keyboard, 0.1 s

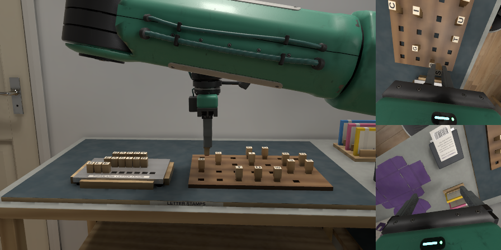R 620 74 780, 0 100 0, -95 0 30, 110. L 49 209 751, 2 100 0, -6 0 -100, 16. Base. Camera 320, 0 22 98, 100 1 0

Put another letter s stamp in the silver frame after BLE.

L> a24 s2 x16
